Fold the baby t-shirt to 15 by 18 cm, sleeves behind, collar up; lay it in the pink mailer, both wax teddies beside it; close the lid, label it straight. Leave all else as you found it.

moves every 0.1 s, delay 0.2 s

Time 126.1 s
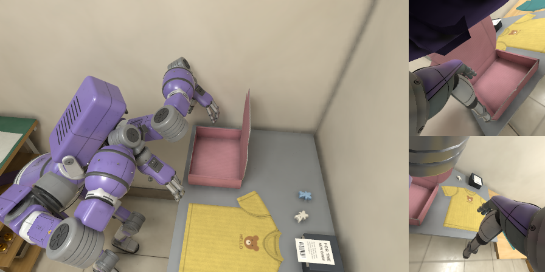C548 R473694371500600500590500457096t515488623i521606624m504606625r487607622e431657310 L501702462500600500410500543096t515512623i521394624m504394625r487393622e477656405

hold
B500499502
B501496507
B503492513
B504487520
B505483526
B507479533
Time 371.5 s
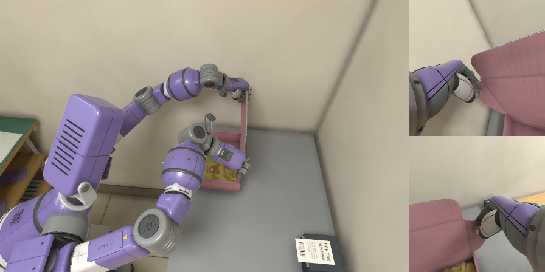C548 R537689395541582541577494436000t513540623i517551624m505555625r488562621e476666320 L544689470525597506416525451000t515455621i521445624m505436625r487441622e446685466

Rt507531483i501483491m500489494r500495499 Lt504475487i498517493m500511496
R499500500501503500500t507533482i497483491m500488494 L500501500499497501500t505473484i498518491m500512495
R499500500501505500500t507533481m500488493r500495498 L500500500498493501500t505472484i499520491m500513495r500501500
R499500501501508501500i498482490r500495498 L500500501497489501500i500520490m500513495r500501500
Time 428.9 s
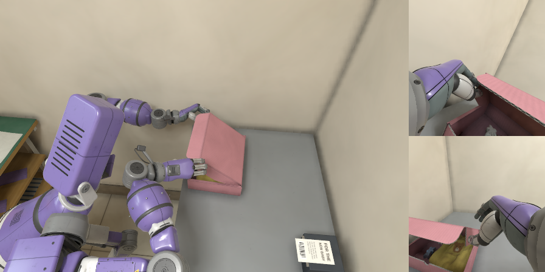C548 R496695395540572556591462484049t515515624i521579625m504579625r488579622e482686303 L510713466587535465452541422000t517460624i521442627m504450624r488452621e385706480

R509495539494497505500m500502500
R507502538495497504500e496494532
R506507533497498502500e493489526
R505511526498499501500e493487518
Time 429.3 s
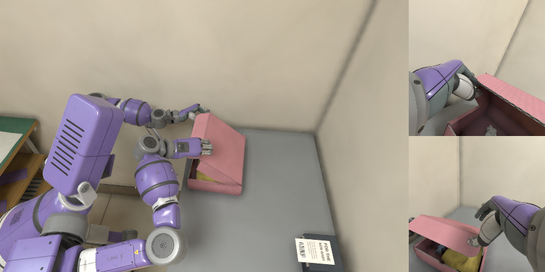C548 R499692412530581550595469493055t515512624i521581625m504582625r488582622e481680317 L510713466587535465452541422000t517460624i521442627m504450623r488452621e385706480

R504512519499499501500e494489513
R503511513e496493508
R502508507e498497505
hold
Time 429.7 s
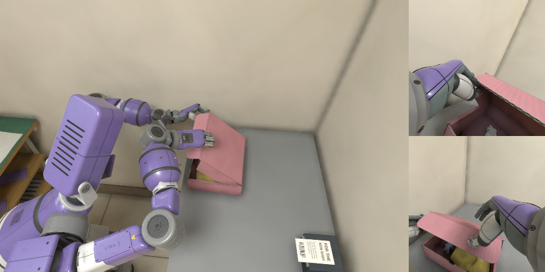C548 R501696422527583548596472496055t515512624i521581625m504582625r488582622e478675326 L511713466587535465452541422000t517460624i521442627m504450623r488452621e385706480

hold
hold
hold
Lt496493498i500510497m500500499
Lt499498499i500503499m500500499
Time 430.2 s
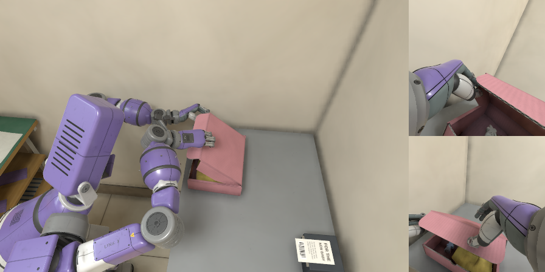C548 R501697423527583549596472496055t515512624i521581625m504582625r488582622e477675327 L510713466587535465452541422000t517460625i521442627m504450623r488452621e385706480

Lt500501500i500499500m500499500r500499500
Lt500501500i500499500m500499501r500498500
Lt499502500i500498500m500498501r500497500
Rt500500501
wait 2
Lt500502500i500498500m500497500r500498500
Li500497500r500497500
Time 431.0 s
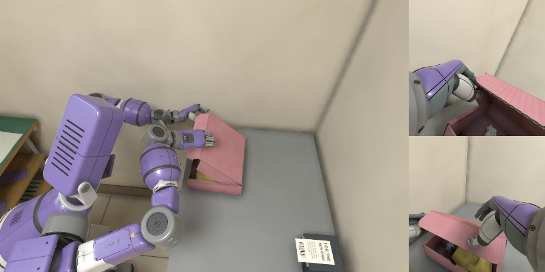C548 R501697423527583549596472496055t515512625i521581625m504582625r488582622e477675327 L511713466587535465452541422004t517463625i521439627m504448624r488449621e385706480

Lt500502500m500497500r500496500
Rt500500499 Lt499501500i500501499m500497501r500493500
Lt499501500i500503499m500497501
Li500503499
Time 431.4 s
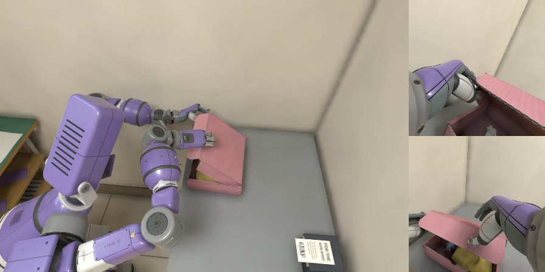C548 R501697423527583549596472496055t515512625i521581625m504582625r488582622e477675327 L511713466587535465452541422008t516464625i521437627m504445624r488447621e385706480

L499501500t499503500i500500499m500496501r500496500
L496503500
L493506502t500501500i500501500m500499501r500499500
Rt499499500 L490508507501499501500
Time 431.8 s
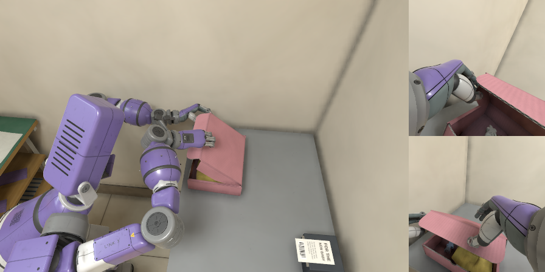C548 R501697423527583549596472496055t515512624i521581625m504582625r488582622e477675327 L510713466587535465452541422010t515465625i521440626m504442625r488441621e385706480

L490508511502498503500t500496500i500503500m500503500r500503500
L496505514504496506500t500496499i500503499m500502499r500503500
L503500515505496507500t500492498i500504499m500503499r500504500
L509495512505497509500t500499500i500501500m500501500
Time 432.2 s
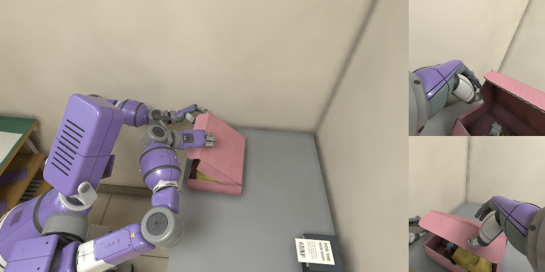C548 R501697423527583549596472496055t515512624i521581625m504582625r488582622e477675327 L507716469587537466453541422010t515466625i521441626m504441626r488440621e380707479

L512491508506498512500t500496499i500503499m500502499r500506500
L518484502507500514500t500501501i500501500m500502500r500502500
L522478500507501514500t500497500i500504500m500505500r500505500
L521478498507501514500t500498501
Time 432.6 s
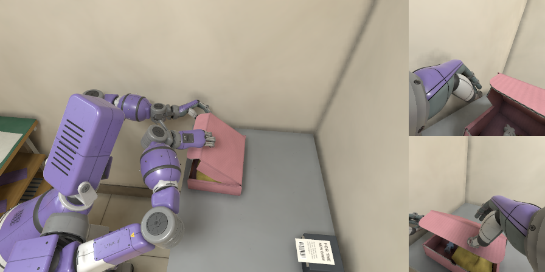C548 R501697423527583549596472496055t515512624i521581625m504582625r488582622e477675327 L510715474582551474450541423003t515462624i521443625m504443625r487444621e384701480

L519478497507502515500t500497500i500504500m500505500
L516478497507503515500t500499500i500501500m500501500
Rt500500501 L515478496507503514500t500494498i500504499m500502499
L514480494507503514500t501491497i500506498m500502499
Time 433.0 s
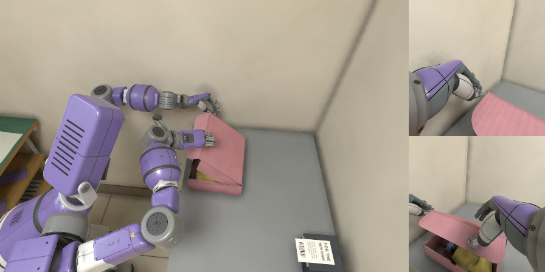C548 R501697423527583549596472496055t515512624i521581625m504582625r488582622e477675327 L518706474569570478441536428000t515459624i521447625m504448625r487449621e397696482

L515483493507504514500
L516488493508505513500t500497499i500503499m500501500
L517494492508507512500
L518498490507509509500
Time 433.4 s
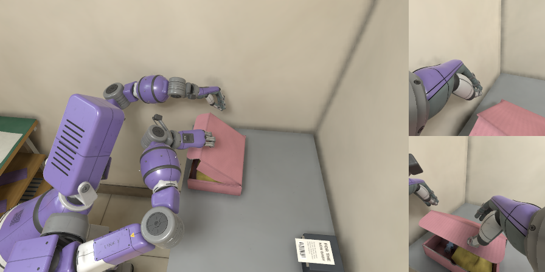C548 R501697423527583549596472496055t515512625i521581625m504582625r488582622e477675327 L524698472551584483430529435000t515457624i521448625m504450625r487449621e413693481

Rt500500499 L520502487507511508500
Re500500499 L520504486508512507500e525491490
L521505484508512507500
L522506481507512507500
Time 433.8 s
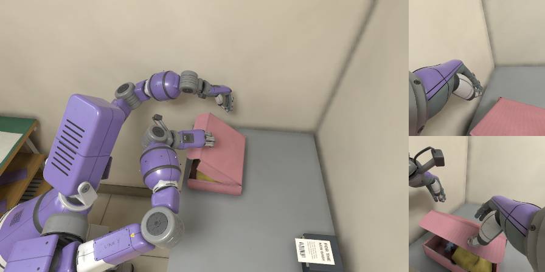C548 R501697423527583549596472496055t515512625i521581625m504582625r488582622e477675327 L531698468535593487418524448000t515458624i522448625m504450625r487449621e426690477

L522509479507512508500
L522510479507512508500
L521510478507512507500
L520511478507512507500
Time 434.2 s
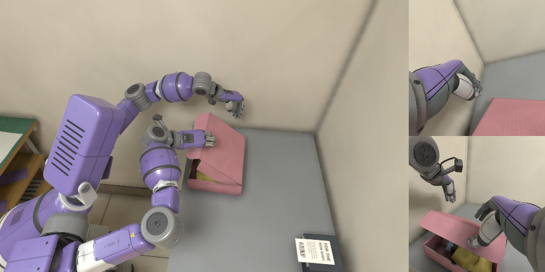C548 R501697423527583549596472496055t515512624i521581625m504582625r488582622e477675327 L540701460523597492408519467000t515458624i522448625m504450625r487449621e438686472

L520512479507512507500
L519516478505514505500
L518520477502515503500
L518527477501515502500e517507485
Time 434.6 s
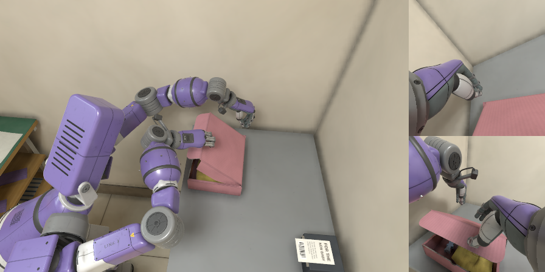C548 R501697423527583549596472496055t515512624i521581625m504582625r488582622e477674327 L548705451510599499402510486000t515458624i522448625m504450625r487449621e450685463

L517532477500515501500
L512536481500515501500
R500501500 L508538486500514501500
L503535492500511500500
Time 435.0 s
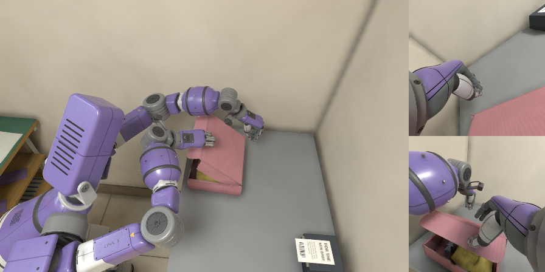C548 R501697423527583549596472496055t515512624i521581625m504582625r488582622e477674327 L555716441506600500401506509000t515458624i522448625m504450625r487449621e457688456

L499529497500507500500
L496522500500504500500
L496516500500502500500
L498508500
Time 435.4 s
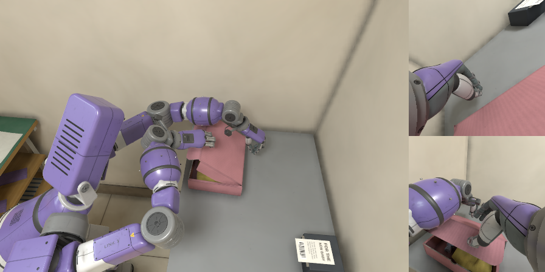C548 R501697423527583549596472496055t515512624i521581625m504582625r488582622e477674327 L557731437505600499403505525000t515458624i522448625m504450625r487449621e459695455

hold
hold
hold
R499502501
R497504501e499498501
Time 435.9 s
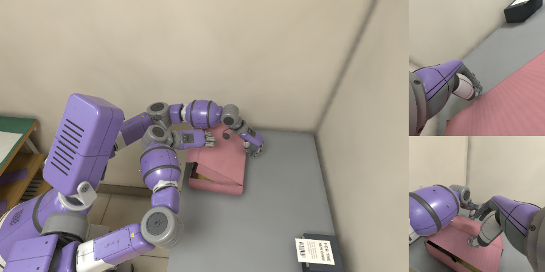C548 R501697423527583549596472496055t515512624i521581625m504582625r488582622e477674327 L556735437505600499404505527000t515458624i522448625m504450625r487449621e458698456

R497506501e498496500 Le499496501
R498505501e499497500
R498505501500500499500e499497500
R498505501e499498501
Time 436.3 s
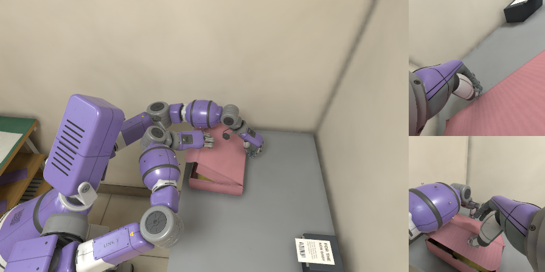C548 R500699423527583549596472496055t515512624i521581625m504582625r488582622e477674327 L556735437505600499404505526000t515458624i522448625m504450625r487449621e458697456

R498505501e499498501
R499506500
R499506500
R500506500
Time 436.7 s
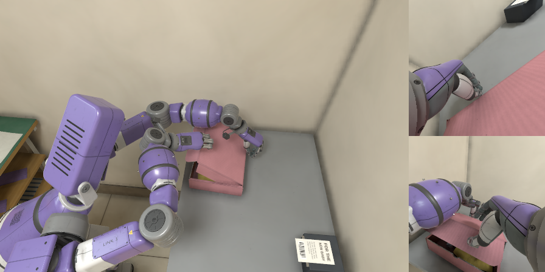C548 R499701424528583549596471496055t515512624i521581625m504582625r488582622e477673327 L556735437505600499404505526000t515458624i522448625m504450625r487449621e458697456

R500506500
R501506500500500499500
R501506500
R501506500500500499500
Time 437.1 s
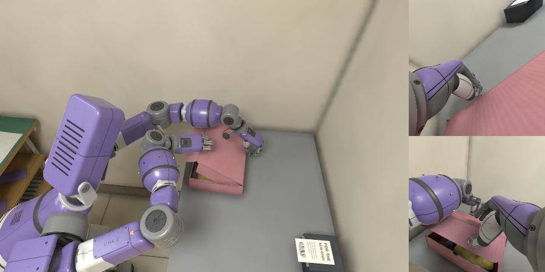C548 R499704424528583549595471496055t515512624i521581625m504582625r488582622e477674327 L556735437505600499404505526000t515458624i522448625m504450625r487449621e458697456

R502506500500500499500
R503506499500500499500
R503506499500500499500
R503506500t499500501
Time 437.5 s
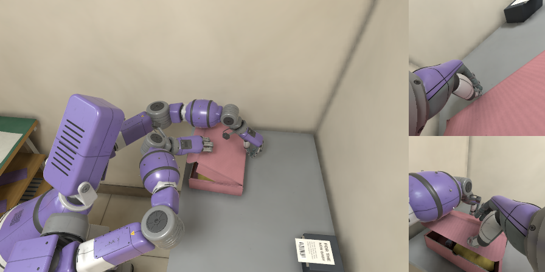C548 R500706424529582549595469496055t516512624i521581625m504582625r488582622e477675327 L556735437505600499404505527000t515458624i522448625m504450625r487449621e458697456

R503506500500500499500
R503506500500500498500
R504506499t498501500
R504505499
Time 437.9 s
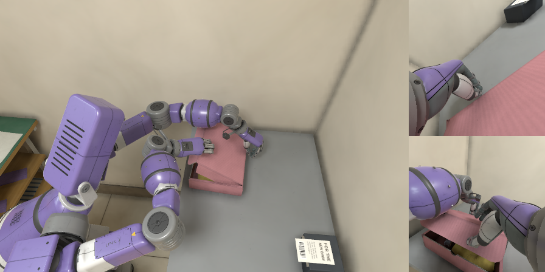C548 R501708423530582549595468496056t516511625i521581625m504582625r488582622e478677327 L556735437505600499404505527000t515458624i522448625m504450625r487449621e458697456

R505505499e502507500
R505505500t497502499
R505504500500500499500
R505505499t497504499
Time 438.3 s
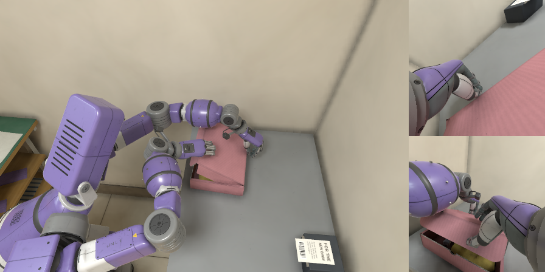C548 R502710423530582549594467496057t516510625i521581625m504582625r488582622e478678326 L556735437505600499404506526000t515458624i522448625m504450625r487449621e458697456

R505505499500501499500
R504506499500501498500t497505500
R503506500500500497500
R503507500
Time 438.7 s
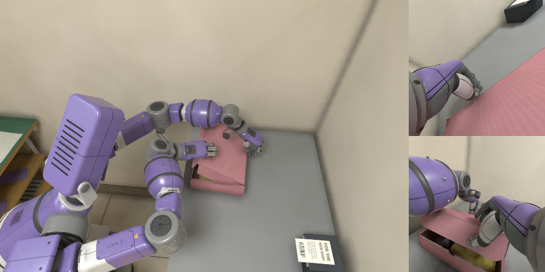C548 R504712423531581549594466496057t515510624i521581625m504582625r488582622e479680326 L556735437505600499404505527000t514457624i522448625m504450625r487449621e458697456

R502507500499500497500t498505500
R501507500t498506500
R501507500500501496500
R501507500500501496500e501509503
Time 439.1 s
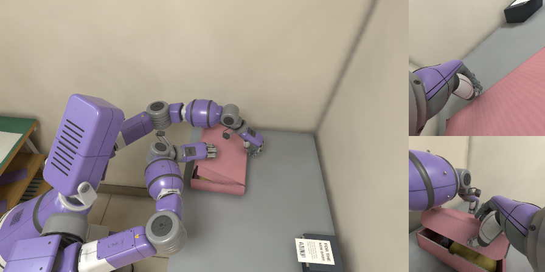C548 R504714423534581549593463496057t515510624i521581625m504582625r488582622e479681326 L556735437505600499404505527000t514457624i522448625m504449625r487449621e458697456

R500508500500500496500t498506500e502512501
R500507500500500497500t498506500e501509502
R500507500500500497500e501509501
R499506501500500497500t498506500e501509501 Li499503499
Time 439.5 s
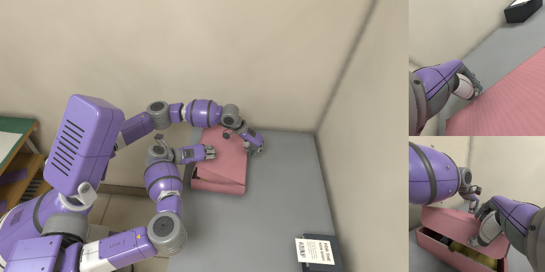C548 R504717423537579549591459496056t515511624i521581625m504582625r488583622e480684327 L556735437505600499404505527000t514457624i522448625m504449625r487449621e458697456

R499506501500500497500t499506500r500499500e501511502
R499505501e501509501
R500503500500501499500r500498500e500505502
hold
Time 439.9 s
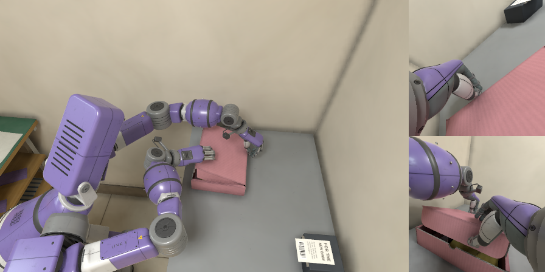C548 R503719423540578549590456497055t514512624i521581625m504582625r488584622e480688327 L556735437505600499404505527000t514457624i521447626m504449625r487449621e458697456

Rt500505500r499497499
R502501500
Rr499496499
R503502500r500496500
R504502500t500505500
R504503500r500496500e501507499
R505504500500500499500e501512500
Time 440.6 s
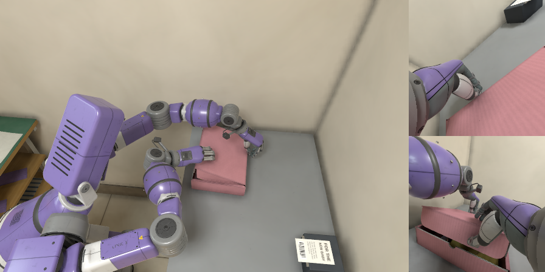C548 R503719423541577548589455496055t514512625i521581625m504582625r487583621e480689328 L556735437505600499404505527000t514457624i521447626m504449625r487449621e458697456

R504505500e501512499
R504505500500501499500t501508499e500510501
R503506500500501498500r500498501
R502507500t501506500i500498500m500499500r500499501
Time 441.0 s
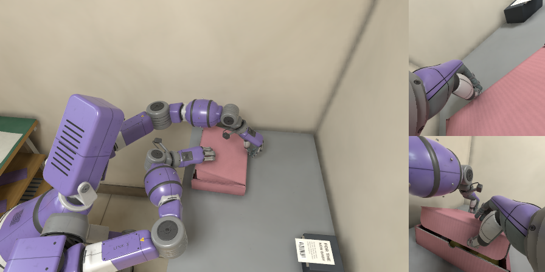C548 R503720423541577548589454497057t514510625i521581625m504582625r488582621e480693327 L556735437505600499404505527000t514457623i521447626m504449625r487449621e458696456

R501508500500500499500t501509500i500496500m500498500e500509501
R501507500r500499500e500513501
R502506500t500508500e500513500 Li500503499
R502506500t500506500r499499500e500511500 Lt501499499
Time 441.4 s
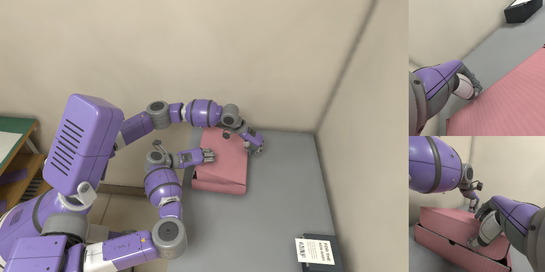C548 R503722423543576548588452497057t515509624i521580625m504581625r488583622e480695328 L556735437505600499404505527000t514456623i521447626m504449625r487449621e458696456

R502505500501501502500t500505500i500501500
R502505500t500504500i500502500m499500500r499500500
Lt501499500
R502503500500500501500t500505500i500501500
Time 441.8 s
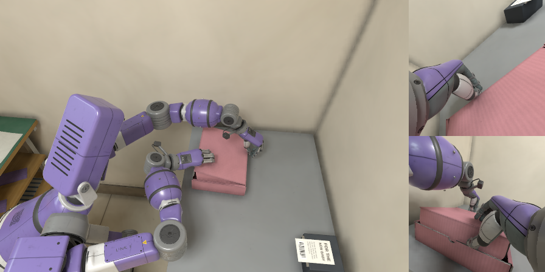C548 R503724423543576548588452496056t515509625i521577625m504581625r488584621e480699328 L556735437505600499404505527000t514456623i521447626m504449625r487449621e458697456

Rt500508500i500498500m500499500
Rt501509500m500498500
hold
hold
Rm500498500
